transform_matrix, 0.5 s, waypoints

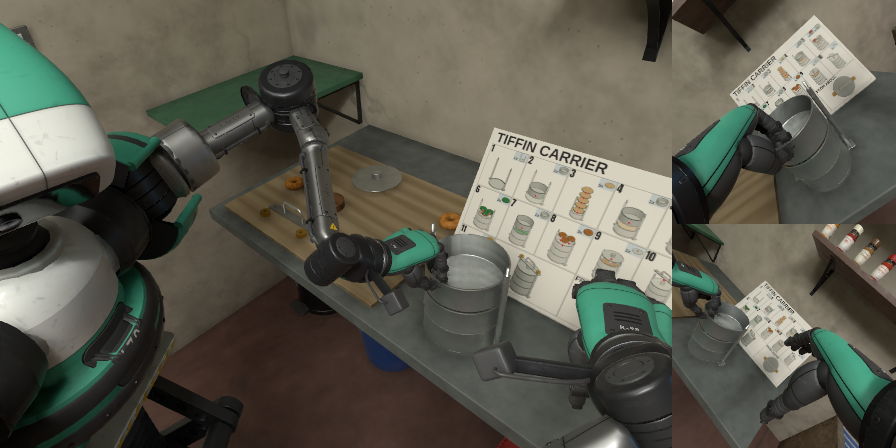R 651 38 278, 8 38 -92, 20 90 39, 96, tips 15 -12 123, 21 106 124, 4 106 125, -13 107 122, -28 104 102. L 501 244 160, 30 27 -91, -68 -61 -40, 0, tips 15 -40 123, 24 -50 125, 6 -53 125, -10 -43 56, -22 -42 51. Base. Camera 483 -313 706, -19 78 -60, 98 16 -10
right matrix: -0.977 0.197 0.082 0.651 0.214 0.901 0.377 0.038 0.001 0.386 -0.923 0.278; gripper: 0.096; thumb: 0.015 -0.012 0.123; index: 0.021 0.106 0.124; middle: 0.004 0.106 0.125; ring: -0.013 0.107 0.122; little: -0.028 0.104 0.102
left matrix: 0.670 -0.679 0.301 0.501 -0.742 -0.613 0.271 0.244 0.000 -0.405 -0.914 0.160; gripper: 0.000; thumb: 0.015 -0.040 0.123; index: 0.024 -0.050 0.125; middle: 0.006 -0.053 0.125; ring: -0.010 -0.043 0.056; little: -0.022 -0.042 0.051
base: 0.000 0.000 0.000

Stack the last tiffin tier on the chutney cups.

right matrix: -0.977 0.197 0.082 0.652 0.213 0.901 0.377 0.037 0.001 0.386 -0.923 0.278
left matrix: 0.670 -0.681 0.295 0.501 -0.742 -0.612 0.274 0.244 -0.006 -0.403 -0.915 0.158; gripper: 0.001; thumb: 0.015 -0.039 0.123; index: 0.024 -0.051 0.125; middle: 0.005 -0.053 0.125
base: 0.000 0.000 -0.001
